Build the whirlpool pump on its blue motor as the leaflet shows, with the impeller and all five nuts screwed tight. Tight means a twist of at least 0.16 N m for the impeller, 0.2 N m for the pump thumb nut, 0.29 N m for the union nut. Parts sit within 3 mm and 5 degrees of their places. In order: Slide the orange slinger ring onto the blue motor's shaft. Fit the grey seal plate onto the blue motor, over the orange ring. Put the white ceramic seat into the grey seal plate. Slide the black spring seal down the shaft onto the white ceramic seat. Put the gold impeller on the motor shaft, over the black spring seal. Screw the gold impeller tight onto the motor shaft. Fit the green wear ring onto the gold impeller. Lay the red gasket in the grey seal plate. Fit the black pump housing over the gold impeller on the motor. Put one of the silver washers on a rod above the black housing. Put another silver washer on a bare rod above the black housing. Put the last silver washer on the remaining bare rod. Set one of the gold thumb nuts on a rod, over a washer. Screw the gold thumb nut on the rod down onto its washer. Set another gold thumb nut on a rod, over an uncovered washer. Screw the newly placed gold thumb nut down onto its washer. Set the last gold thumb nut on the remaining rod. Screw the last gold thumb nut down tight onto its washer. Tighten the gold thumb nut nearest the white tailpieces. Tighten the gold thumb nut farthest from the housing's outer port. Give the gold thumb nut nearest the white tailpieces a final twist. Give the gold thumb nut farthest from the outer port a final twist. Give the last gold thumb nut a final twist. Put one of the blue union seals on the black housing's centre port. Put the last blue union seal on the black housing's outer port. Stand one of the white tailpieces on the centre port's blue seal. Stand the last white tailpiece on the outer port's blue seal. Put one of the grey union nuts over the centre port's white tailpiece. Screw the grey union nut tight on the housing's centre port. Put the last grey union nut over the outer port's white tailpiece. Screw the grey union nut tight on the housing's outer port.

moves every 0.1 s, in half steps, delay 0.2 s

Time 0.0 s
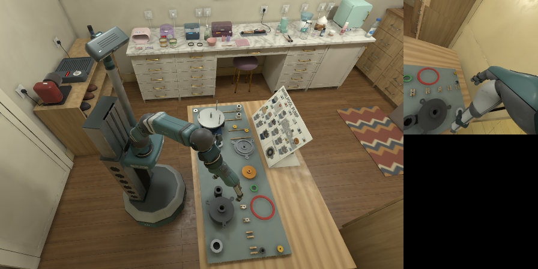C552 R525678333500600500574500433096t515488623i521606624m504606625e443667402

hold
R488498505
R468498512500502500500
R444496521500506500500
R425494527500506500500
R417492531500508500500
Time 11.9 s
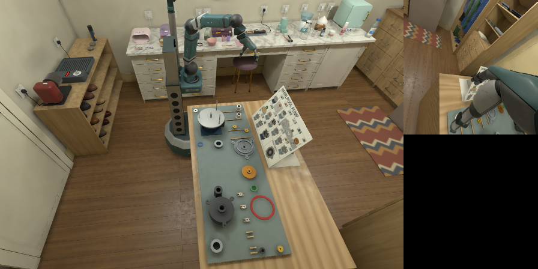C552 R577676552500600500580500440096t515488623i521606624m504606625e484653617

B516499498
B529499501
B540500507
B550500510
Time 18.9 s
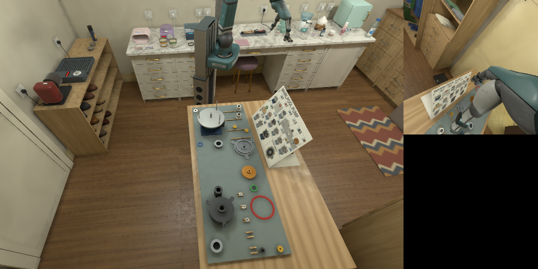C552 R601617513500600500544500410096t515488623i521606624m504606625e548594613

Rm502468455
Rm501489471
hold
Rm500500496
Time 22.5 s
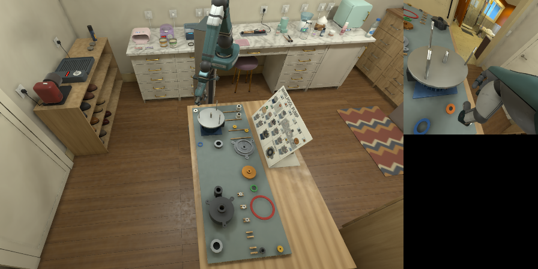C552 R502730503514598490441501419024t517520606i516574607m506543574e529605581

R499572501
R499548501
R500522500
R500506500
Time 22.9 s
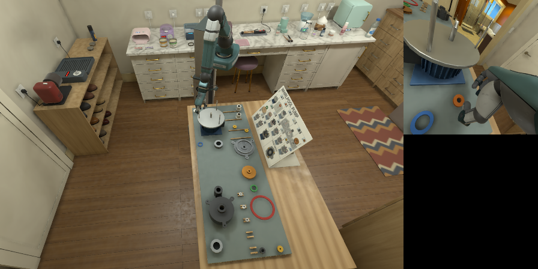C552 R501747503514598490441500419024t517520606i516574607m506543574e522616567

hold
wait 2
R510514496500498500500
R519528494500496500500
R516530494500496500500
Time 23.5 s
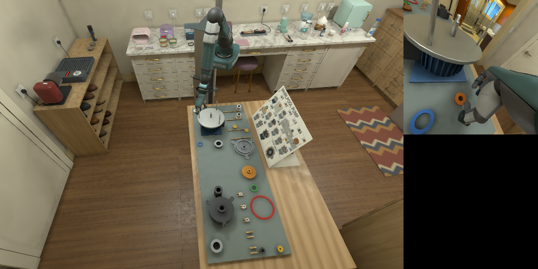C552 R501751503514598489441500419024t517520606i516574607m506543574e521618565

R507522496
R503512500
hold
hold
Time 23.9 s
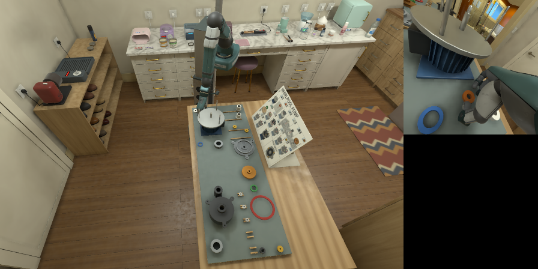C552 R504756502514598490443500418024t517520606i516574607m506543574e521622561

hold
hold
hold
R500498500
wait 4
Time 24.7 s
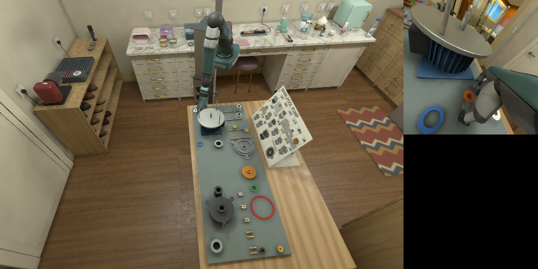C552 R504756502514598490443500418024t517520606i516574607m506543574e521622560

hold
hold
R500498500t501505500i501495500
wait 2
Rt500502500i500495501
Rt500502500
R500498500t499497500i500495500
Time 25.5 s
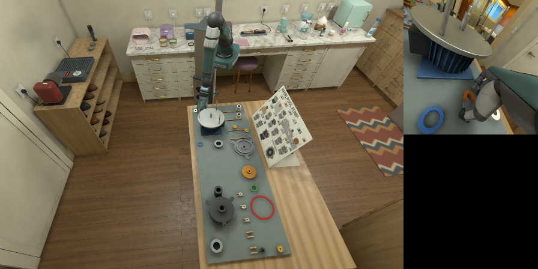C552 R504756502514598490443500418017t517525606i517569607m506543574e521622561

Ri501494500
hold
Ri501495500
Rt500499500i501495500
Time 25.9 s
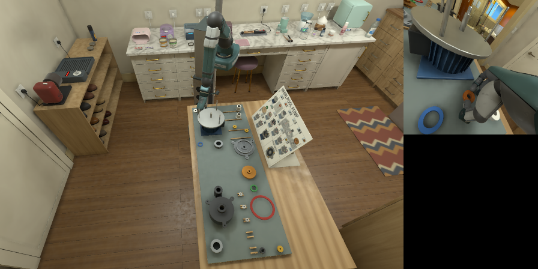C552 R504756502514598490443500418016t517523606i518563608m506543574e521622561

Ri500495500
Ri500495500
Ri500495500
Ri501494499
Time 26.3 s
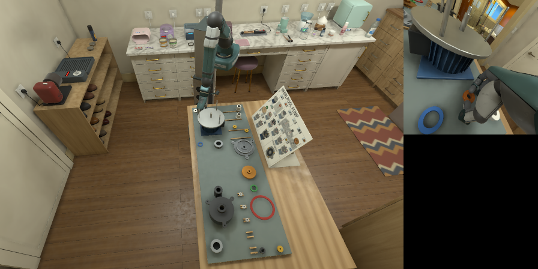C552 R504756502514598490443500418014t517522606i518557608m506543574e521622561

Rt500503499i500498498
Rt501505500i501497499
Ri500499500
Rt501504501
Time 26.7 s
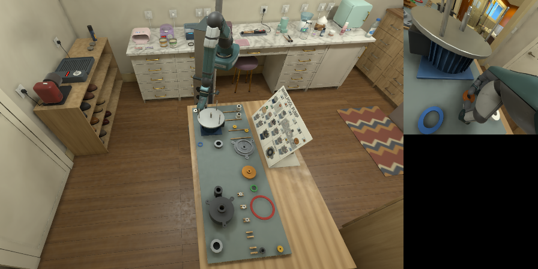C552 R504756502514598490443500418010t517523606i519552607m506543574e521622561

Rt500505500
Rt500505500
Rt500505499
Rt500505500
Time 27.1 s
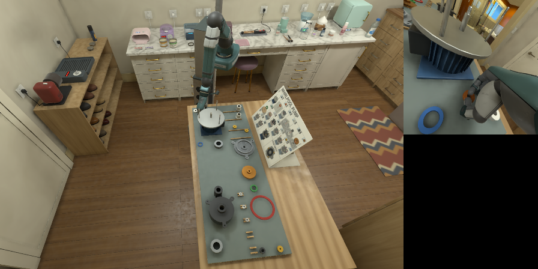C552 R504756502514598490443500418003t518529607i519552608m506543574e521622561

Rt500505500
Rt500505500
Rt500505500
Rt500505500
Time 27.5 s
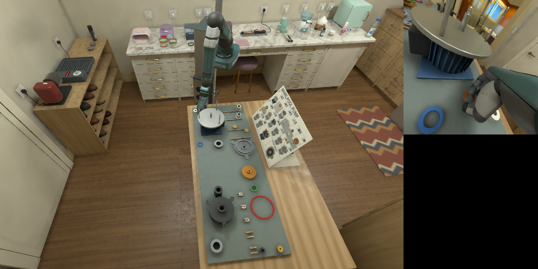C552 R504756502514598490443500418000t518535607i519552608m506543574e521622561

Rt500505500i500499500
Rt500501499
Rt500502498i500497498m500500499
Ri501497498m500500497
hold
Rm500500497
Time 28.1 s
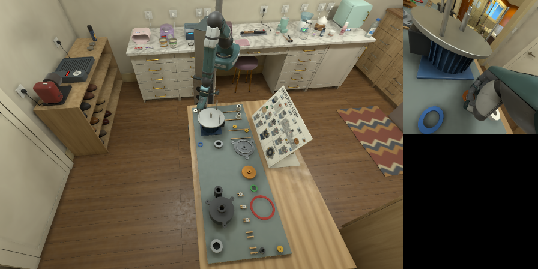C552 R504756502514598490443500418000t517540607i519552608m506543574e521622561

Rm500500497
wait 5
Ri500498499
hold
Rt500501499
hold
hold
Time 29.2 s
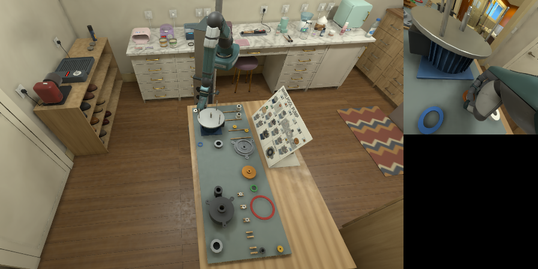C552 R504756502514598490443500418000t517540606i519551607m506543568e521622561

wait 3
R500482500
R500466500
R500464503
R500470500
R500484500
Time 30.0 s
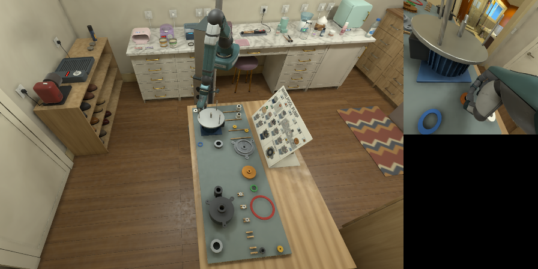C552 R504751502514598490443500418000t517539606i519551607m506543568e522619563

hold
R500500500
hold
Ri500499499
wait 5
R493508504t501500500i500501500
R488514508501502499500t500492502i499510501m500500502
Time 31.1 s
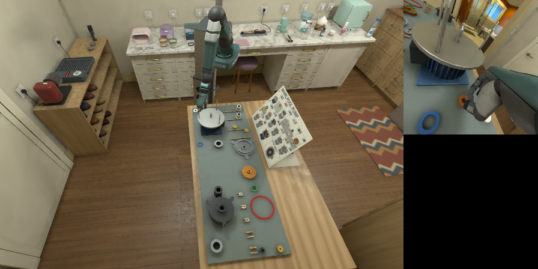C552 R504748502514598490443500418000t517539606i519551607m506543568e523616566

R491510505501502499500t499483501i498520501
R497502503t499482501i497521500m500500502
Rt499487499m500500504
Ri499505499m500500504
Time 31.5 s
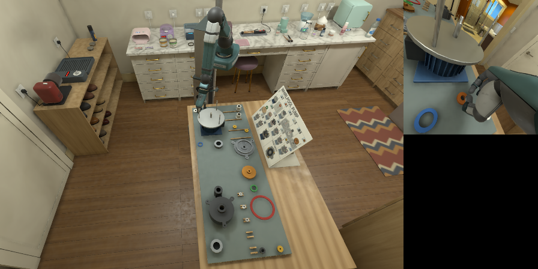C552 R503750503514599490442501419005t517532607i518561608m506543570e522618565

Rt500498499i500501500
hold
hold
R503516495
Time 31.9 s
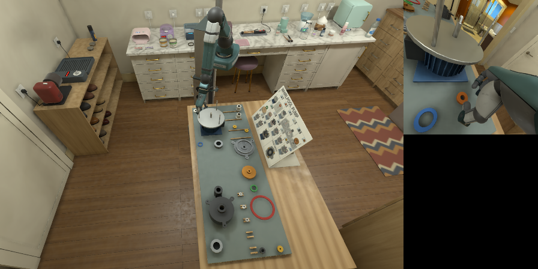C552 R502750503514599490442501419024t517520606i516574607m506543574e522618565

R508530491500498500500
R509530492
R504522496500498500500
R500512500
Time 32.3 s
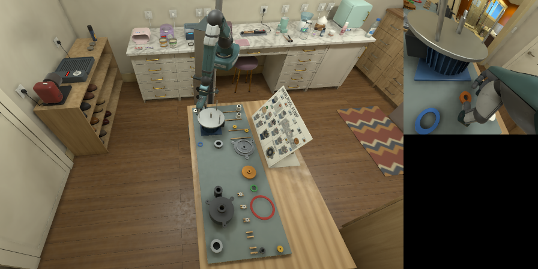C552 R503754502514599491442501418024t517520606i516574608m506543574e522620563

hold
hold
R501500501
hold
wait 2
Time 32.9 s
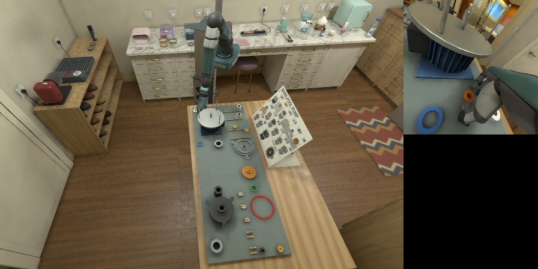C552 R504756502514599491443501418024t517520606i516574608m506543574e521622560

R500498500
hold
R500500500
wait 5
R500498500t500504500i500495500
hold
Ri500495500
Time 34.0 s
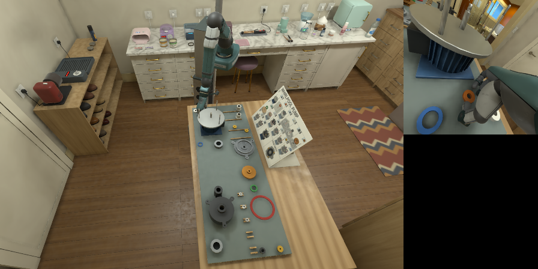C552 R504756502514599491443501418024t517520606i516574608m506543574e521622560

Rt500503500i500495500
Ri500495500
Rt501502500i501495500
R500498500t501503500i501495500
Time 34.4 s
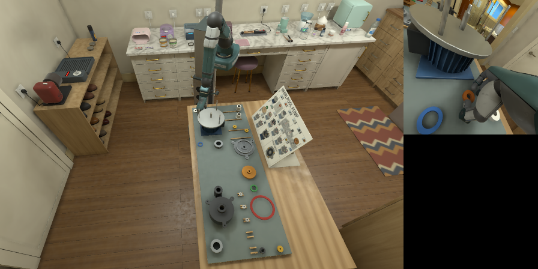C552 R504756502514599491443501418016t517524606i517567608m506543574e521622561

Rt500499500i500499500
Rt500504499i501496498m500500499
Rt500508497i501492496m500500497
Rt501511496i502490495
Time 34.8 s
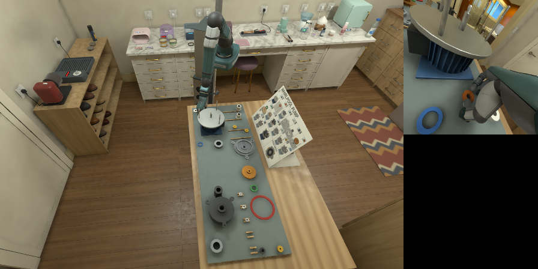C552 R504756502514599491443501418014t517525607i518564608m506543574e521622561

R500498500t500510496m500500497
Rt501511496i502489495m500500497
Rt501506499i501495499m500500497
Rt500497503i499501504m500500504
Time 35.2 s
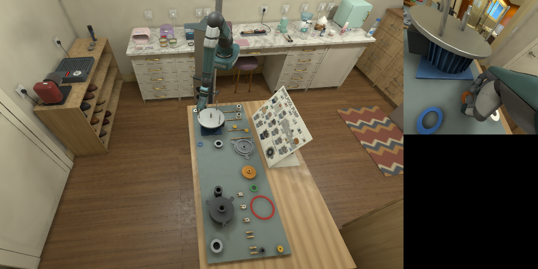C552 R504756502514599491443501418002t518533604i519557604m506543571e521622561

Rt499497503i499501505
Rt499499503i499499504
Rt499503501i500496501
Rt500504500
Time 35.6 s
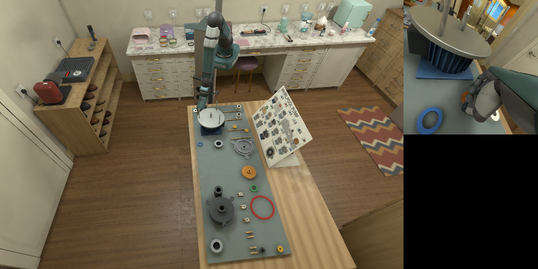C552 R504756502514599491443501418000t518534606i519554608m506543573e521622561

Rt500505500
Rt500505500
hold
Rt500501499i500498499
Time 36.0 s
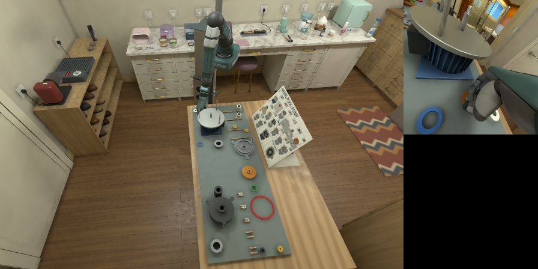C552 R504756502514599491443501418000t517539607i519551608m507543574e521622561

Rt501502498i501497498m500500498
Rm500500497
Rm500500497
Rm500500497
hold
Rm500500498
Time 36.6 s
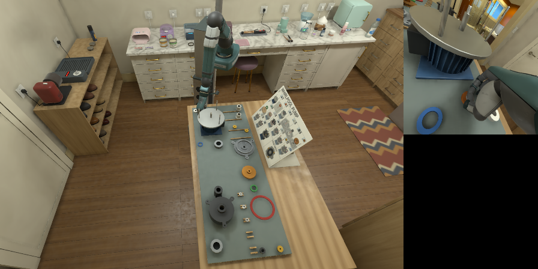C552 R504756502514599491443501418000t518540606i520551608m507543571e521622561

hold
hold
Rt500501499i500498499
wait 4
Ri500499499
hold
hold
R500484500
R500468500
R501464501
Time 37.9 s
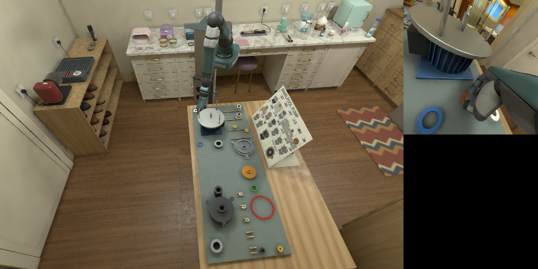C552 R504755502514599491443501418000t518539606i519551608m507543569e521622561

R501470501
R500482500
hold
hold
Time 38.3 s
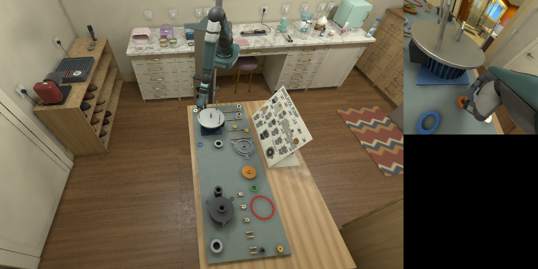C552 R504748502514599490443500418000t518539606i519551608m507543569e523617565

hold
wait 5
R498500507500502500500t500499500i500501500
R495498512t500492502i499510501m500500502
Rt499484501i498520501m500501504
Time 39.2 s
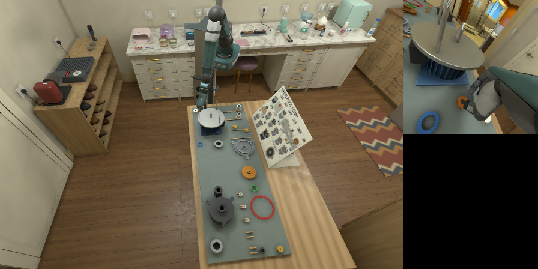C552 R504748502514599491443501418000t518539606i519551608m507543569e523616566

Rt499484501i497521500
Rt499488499i498514499m500500504
Ri499505499
hold
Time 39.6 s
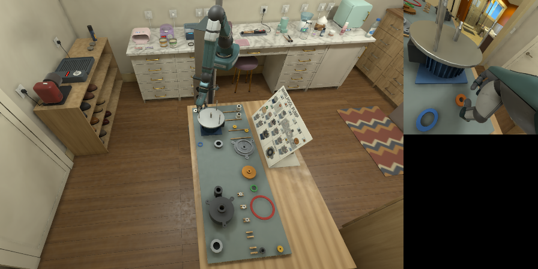C552 R503748503514599491442501418019t517524607i517571608m507544572e523616567

hold
R504514499t500499500
R507528496499498501500
R506532495
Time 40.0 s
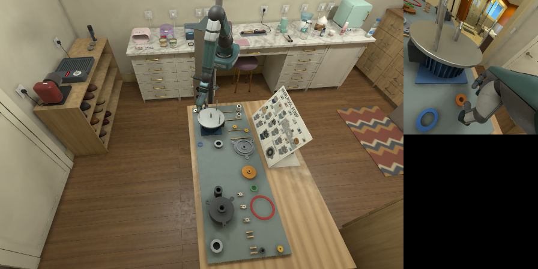C552 R503748503514599490442500418023t516520606i516574608m507543574e523616567

R504530496
R501524499500500500500
R500518500
hold
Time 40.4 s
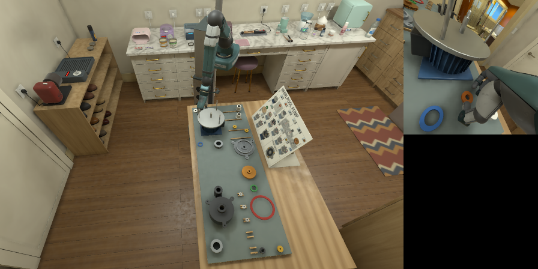C552 R504754502514599490443500418024t516520606i516574608m507543574e522620562

R500502500
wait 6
R500502500
hold
R500500500
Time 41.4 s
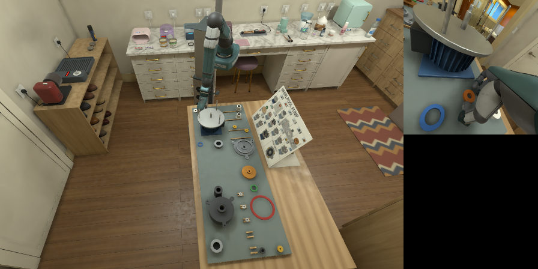C552 R504757502514599490443500418024t516520606i516574608m507543574e521622560

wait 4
R500498500t501504500i501495500
hold
Rt501505500i501495500
Rt500503500i500495500
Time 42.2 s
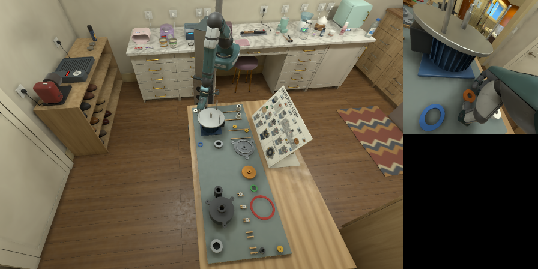C552 R504757502514599490443500418023t517520606i517573608m507543574e521622560

Rt500502500i500495500
Rt500502500i500495500
Rt500503500i500495500
Rt500501499i501498499
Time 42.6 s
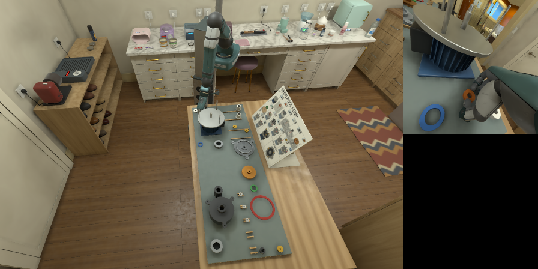C552 R504757502514599490443500418015t517525607i517566608m507543574e521622560

Rt500505498i501494497m500500497
R501500501t501509496i502491495
Rt501510496i502490495m500500497
Rt501511495i502488494m500500497
Rm500500497
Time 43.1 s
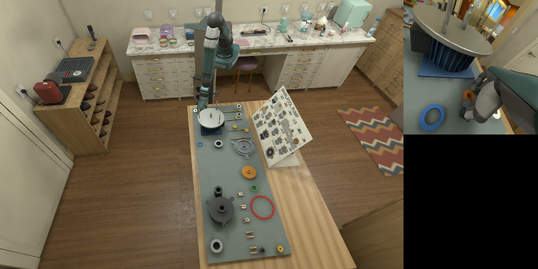C552 R504756502514599490443500418014t517526607i518565608m507543572e521622561

Rm500500497
Rm500500497
R500498500
R500492500m500500497
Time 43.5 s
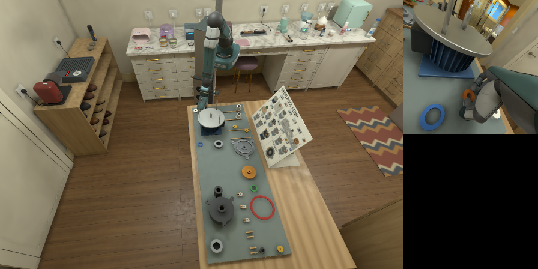C552 R504756502514599490443500418014t518526607i517565608m507544569e521622561

R500486500
R498482504t499511495m500500497
R497478508500502500500
R494466514500504500500
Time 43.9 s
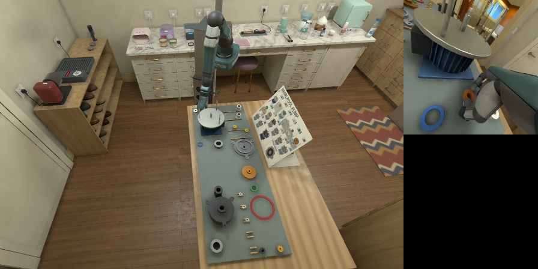C552 R504755502514599490443500418014t518526607i517565608m507544565e522621562

R490448522500504500500m500501499
R488426529500504500500
R492410524500504500500
R503410489501498499500
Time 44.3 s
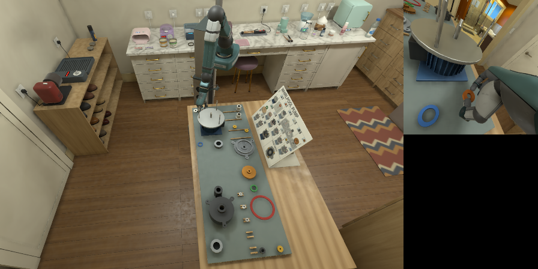C552 R503747505514598490441500419014t518526607i517565608m507544563e523615568

R517420450501492499500
R529434424500488500500
R535442413500486500500
R536448411500486500500
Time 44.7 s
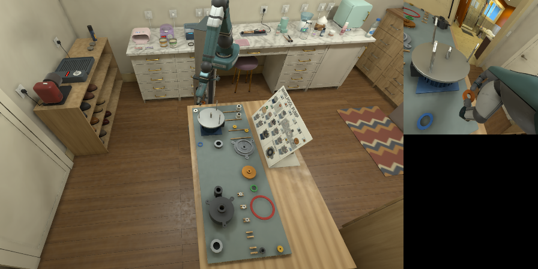C552 R504728503514598490442500418014t518526607i517565608m507545563e529605581

R538454410500486500500
R538462410500488500500
R535476418500490500500
R521502452
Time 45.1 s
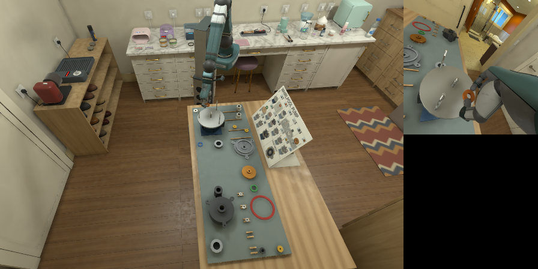C552 R511717485515599492451500413014t517526607i517565608m507545563e532606578

R508522485
R503520500497500500500
hold
hold
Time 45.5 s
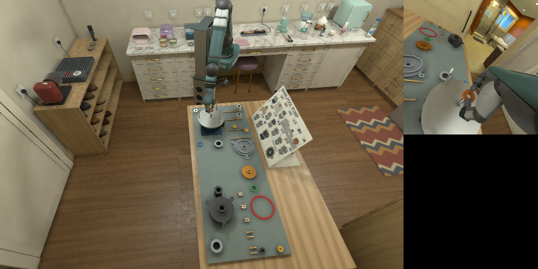C552 R515716473516599493455501411014t517526607i517565608m507545563e533610571

hold
hold
R500504497
R499508496
R500508497
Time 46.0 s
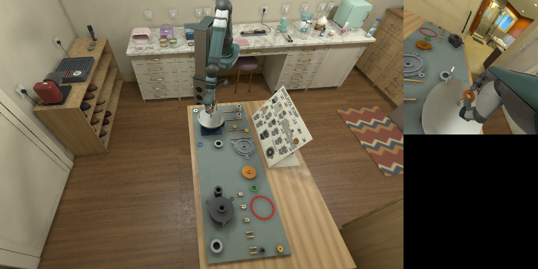C552 R516717474515598492455500411014t517526607i517565608m507545563e533610571

hold
hold
hold
R500502500
